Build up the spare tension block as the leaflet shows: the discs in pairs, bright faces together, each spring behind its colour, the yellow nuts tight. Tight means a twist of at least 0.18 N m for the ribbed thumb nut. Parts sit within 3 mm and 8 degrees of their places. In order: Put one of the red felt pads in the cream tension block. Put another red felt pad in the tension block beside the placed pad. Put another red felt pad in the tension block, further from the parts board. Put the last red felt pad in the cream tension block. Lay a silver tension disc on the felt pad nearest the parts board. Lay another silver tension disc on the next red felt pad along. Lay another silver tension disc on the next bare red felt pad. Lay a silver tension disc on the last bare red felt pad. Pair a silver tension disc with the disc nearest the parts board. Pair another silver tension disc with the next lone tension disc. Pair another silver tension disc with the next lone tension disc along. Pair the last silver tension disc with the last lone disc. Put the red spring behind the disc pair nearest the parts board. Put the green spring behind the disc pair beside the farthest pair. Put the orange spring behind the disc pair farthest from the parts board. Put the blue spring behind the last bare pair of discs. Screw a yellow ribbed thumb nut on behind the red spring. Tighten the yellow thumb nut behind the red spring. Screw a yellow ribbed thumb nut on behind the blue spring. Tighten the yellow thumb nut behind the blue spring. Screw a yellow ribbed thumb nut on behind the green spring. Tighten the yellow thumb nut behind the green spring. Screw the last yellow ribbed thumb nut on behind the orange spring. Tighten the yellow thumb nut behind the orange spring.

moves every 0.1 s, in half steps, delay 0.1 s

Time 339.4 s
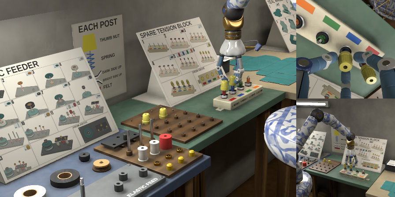C519 R570625654500600500442500418032t500476647i521512647m479512647e592515592

Rt500504500i497499500m503498500
Rt500506500i496498500m505497500
Rt500506500i496497500
Rt500506500i496497500m505497500
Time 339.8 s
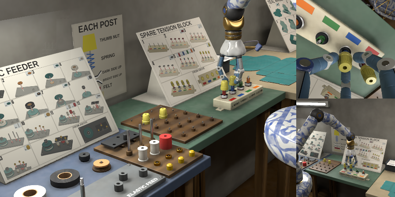C519 R570625654500600500442500419026t500480647i519511647m482511647e592515592

Rt500501500i496497500m505497500
Rt500500499i495498500m505497500
Rt500504498i498499499m502498498
Rt500511496i492495496m509494495
Rt500517493i485491491m516491490
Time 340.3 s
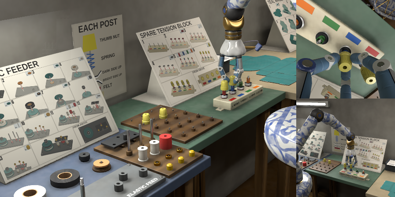C519 R570625654500600500442500419019t500482647i515509647m485509647e592515592

Rt500520491i480489488m521488487
R500498500500508500500i481488488m520487487
R500498500500546500500t500517492i483489489m517488489
R500498498500588500500t500514493i485490491m515488490
R500498498500608498500i486491491m514489491e468506484
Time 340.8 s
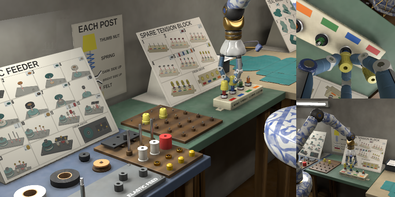C519 R570625655500600500424500435018t500483647i514509646m487509647e590516591

R500498498500608498500t500515493i484490491m516488490
R500498498500610500500t500517492i483488489m518487488
R500498498500610500500t500518491i482488488m519487487
R500498498500610500500
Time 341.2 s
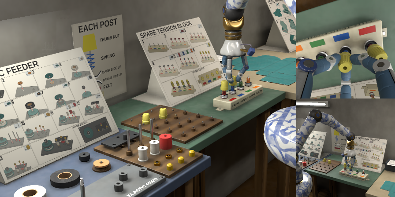C519 R570625655500600500401500511018t500483647i514509646m486509647e584517588

R500498496500612498500m519486487e464510484
R500498496500610498500
R498498496500612500500
R498498496502612500500
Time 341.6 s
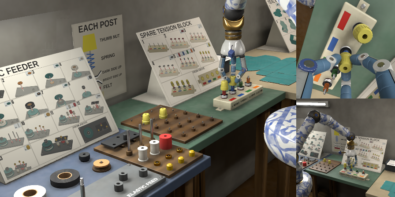C519 R570625655500600500442500581018t500483647i514509646m486509647e577520586

R498498496500612500500i483486488
R498498496500612500500e465520486
R498498498500612500500
R498498498500610498500
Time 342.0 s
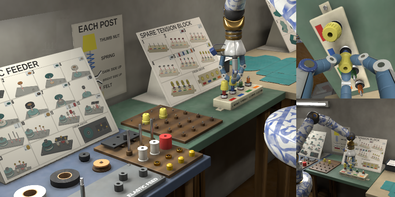C519 R570625655500600500522500598018t500483647i514509646m486510647e570524583

R496498498500610500500
R496498498502612500500
R496496498502610500500e467526486
R496496498500610500500
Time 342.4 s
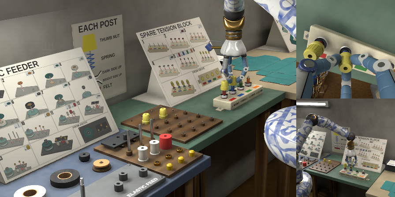C519 R570625654500600500587500549018t500484647i514509646m486510647e564529581

R496496500500610500500
R496496500500610500500t500516492i482485488m518483487
R496496500500610498500
R498496500500610498500e473530491
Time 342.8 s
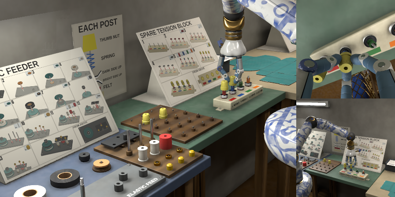C519 R570625654500600500595500469018t500484647i515509646m487510647e558534579

R498496500502612500500
R498496500502612500500
R498496502500602500500
R498496502500564500500e488520499
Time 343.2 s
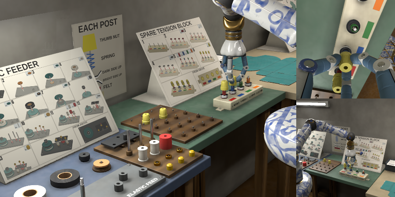C519 R570626654500600500541500409018t500483647i515508646m487509646e554540578

hold
R498496502500504500500
hold
hold
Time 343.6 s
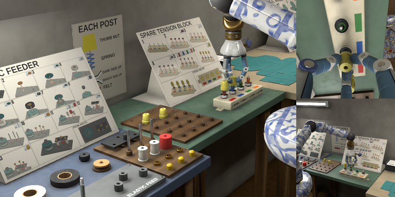C519 R570626654500600500522500402018t500483647i515508646m487509646e553542578

R500496500500502500500t500513494i485490491m513489491
R500494500t500505498i495496497m504495497
R500494500500498500500t500499500i501500500m499500500
R500494500500484500500t500499500i501501500m499501500
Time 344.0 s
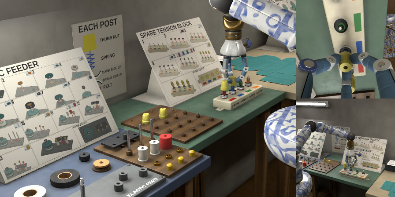C519 R570625654500600500521500402019t500482647i516509647m487510647e553542578

R500496500500446500500t500498500i501501500m499501500
R500498500500410500500i501501500m498501500
R500500500500392500500t500495499i505502499m495503499e518476504
R500500500500390500500t500495499i505502499m494502500
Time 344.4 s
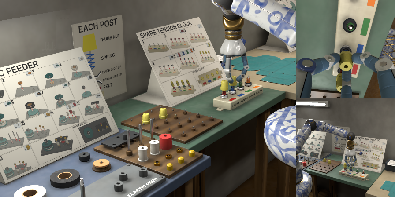C519 R570625654500600500564500424024t500480647i518511647m485511647e556537578

R500500500500390500500i503502500m495501500
R500500500498390502500t500499500i501501500e523474507
R502500500498390500500
R500500498500390500500
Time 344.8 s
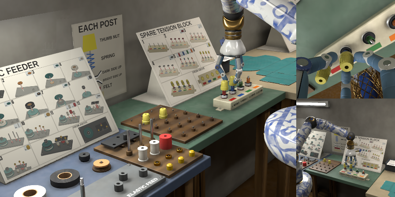C519 R570625654500600500599500486033t500475647i522513647m480512646e560533579

R500498498500390502500
R500498500500390500500e525476509
R500498500500390500500
R500500498498392500500
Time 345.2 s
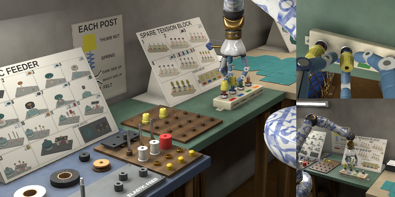C519 R570625654500600500569500572033t500476647i522513646m479512647e567525581

R502500500498390500500
R502500500500388502500e529482511
R500498500500390502500
R500498500498390500500
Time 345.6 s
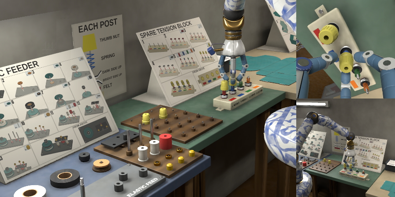C519 R570625654500600500494500600033t500476647i522513646m479512647e574521584

R500500500498390500500
R500500500500390500500
R500498500500390500500
R500500500498390500500e525492511
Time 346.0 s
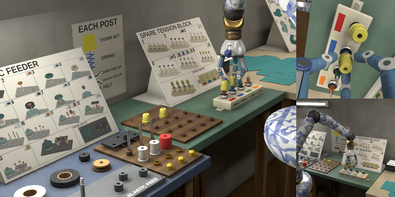C519 R570625654500600500421500562033t500476647i522513646m479512647e581518587

R500500502498390502500
R502500498498392502500
R502502496500390500500i503498501
R500500500500388500500i502499501
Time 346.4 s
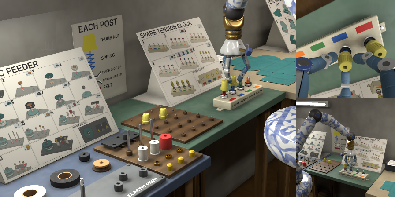C519 R571625654500600500401500484032t500476647i520512646m479512647e587516589

R498500502500390500500
R500500500500398502500e521496508
R500500498500438502500i499500500
R500498500500478500500
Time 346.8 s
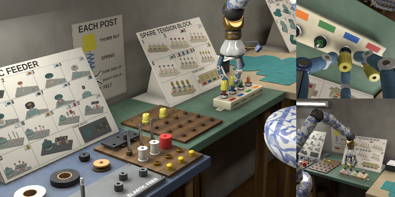C519 R570625654500600500441500420033t500476647i522512647m479512647e592515591

hold
R500500500
Rt500503500i497499500m502498500
Rt500505500i495498500m504497500
Rt500505500
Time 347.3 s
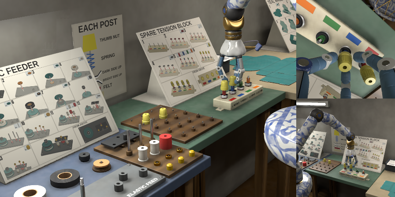C519 R570625654500600500444500417030t500477647i520511647m480512647e592515591

Rt500505500i495497500m504498500
Rt500501500i495497500m504498500
Rm504498500
Rt500504498i497498498m503498498
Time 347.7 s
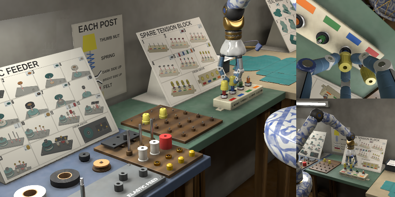C519 R570625654500600500444500417021t500480647i515509647m484509647e592515591

Rt500511495i489494493m510494494
Rt500517492i482490488m517490489
Rt500518491i480488487m519489488
R500498500500508500500t500517492i481488488
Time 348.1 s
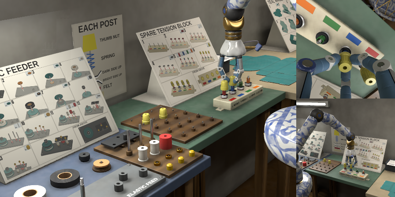C519 R570625654500600500444500417018t500482646i514509646m486509646e592515591

R500498500500546500500
R500498498500588500500m518488489
R500498498500606500500
R500498498500610498500
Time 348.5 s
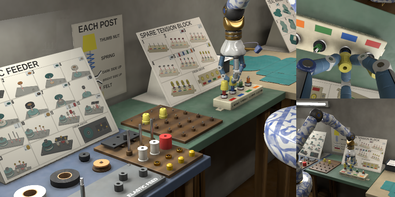C519 R570625654500600500409500458018t500482646i513509646m485509646e588516590

R500498498500612498500
R502498498500610500500
R502498498500610500500e468510484
R500498498500610498500i483487489
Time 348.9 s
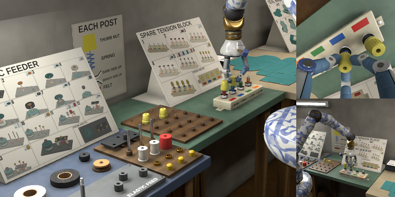C519 R570625654500600500405500530018t500483646i513509646m485509646e584517588

R500498496500612498500
R500498496500610500500
R500498496500610500500
R500498496500612498500i483486488m518486488
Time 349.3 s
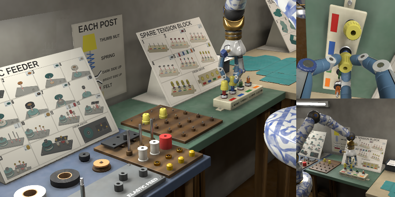C519 R570625655500600500469500595018t500483646i513509646m485510646e575521585

R500498496500610498500e463518486
R500498496502612500500
R498498496502610500500
R498498496500610500500
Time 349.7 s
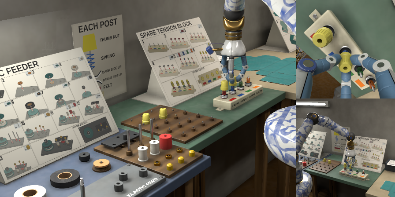C519 R570625655500600501549500587018t500483646i513509646m486510646e569525582

R498498496500610500500e467526488
R498498498500612500500
R498496498500612500500
R498496498500610500500
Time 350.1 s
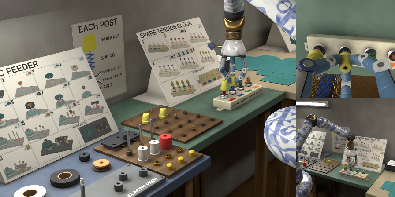C519 R571625654500600500598500521018t500483646i514509646m486510646e562530580

R496498498500610500500
R496498498500610500500e471532491
R498496498500610500500
R498496500500610500500
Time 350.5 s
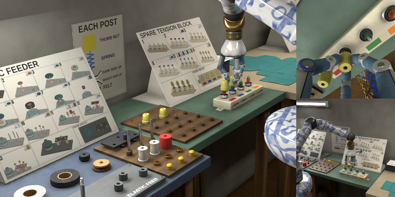C519 R571626654500600500582500443018t500483646i514509646m486509646e557536579

R498496500500612500500
R498496500500604498500m516485488e481530494
R498496500500564500500
hold
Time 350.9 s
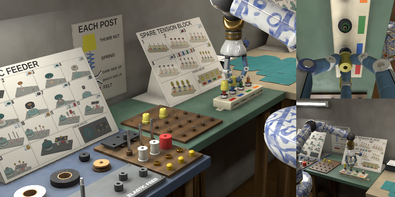C519 R570626654500600500526500403018t500483646i514509646m486509646e553541578

R498496500500502500500
hold
R498496500500500500500t500512494i486489491m513489492
R498496500500502500500t500504499i495496498m504496498
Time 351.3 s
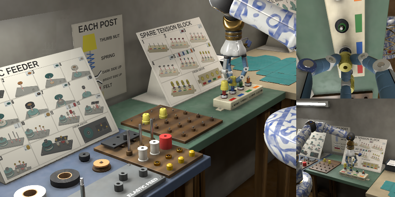C519 R570626654500600500524500403018t500482646i514509646m486509646e553542578

R500496500500502500500t500499500i501500500m499500500
R500496500500496500500t500499500i501501500m499501500
R500498500500484500500t500499499i501501499m498501499
R500500500500448500500t500498499i501501499m498501499
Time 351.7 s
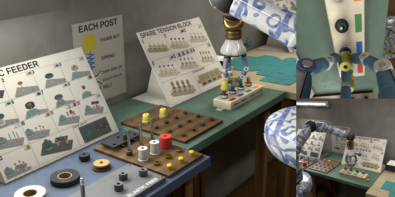C519 R570625654500600500528500404023t500480647i516510647m484510646e553541577

R500500500498410500500t500495500i504502500m496502500e513480506
R500498500498392500500i505502500
R500500500500388500500t500497500i505502500m497501501
R500500500500388502500i502501500m498501501e522472504
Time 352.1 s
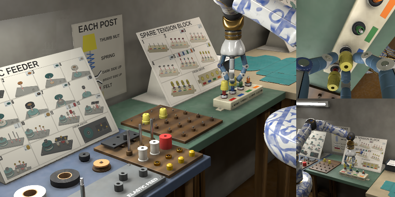C519 R570625654500600500586500448031t500476647i521512647m481512646e557535579

R500498500500390502500
R500498500500392500500
R500500498500388500500m499500500
R502500500500388500500e525478509
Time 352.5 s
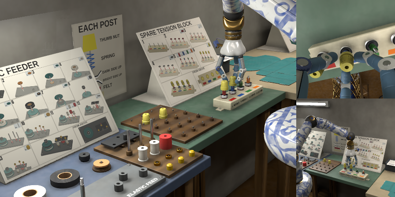C519 R570625654500600500596500529033t500476646i521513647m480512647e563529580

R502498500500390500500
R500498498498390500500
R500500498498390500500
R500500500500390500500
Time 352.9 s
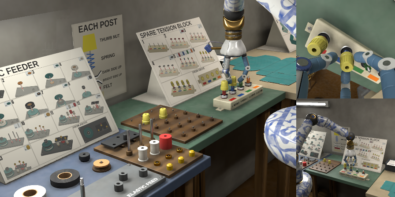C519 R570625654500600500543500590033t500476646i521513647m479512647e569524582

R500500500500390502500e527482511
R500498500498390500500
R500500500498388500500
R502500500500390500500
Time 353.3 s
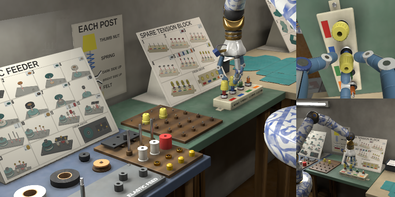C519 R570625654500600500461500592033t500476646i521513647m479512647e575520585

R502498500500390502500
R500498500498390500500
R500500500498390500500e525492511
R500500500500390502500
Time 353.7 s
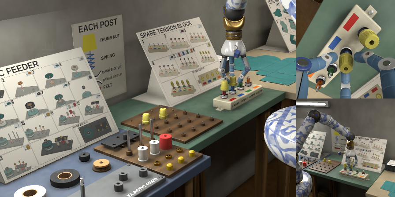C519 R570625654500600500406500533032t500476646i519514646m479512647e582518587

R500500498500390500500i502498500
R500502498498390500500
R498500500498390500500
R500500502500392500500
